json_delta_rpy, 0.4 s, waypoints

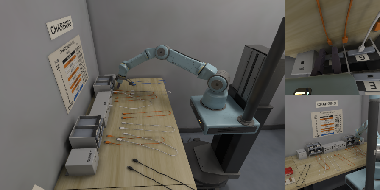R 740 -308 47, 37 -5 -93, 12 99 -1, 19. Base. Camera 555 872 707, -1 -84 -54, -100 3 -2

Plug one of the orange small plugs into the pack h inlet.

{"arm": {"position": {"x": 13.2, "y": -2.9, "z": -32.2}, "rotation": {"roll": 0.0, "pitch": -0.6, "yaw": 0.0}}, "base": {"forward": 0.1, "left": 0.2, "turn_left": 0.0}}
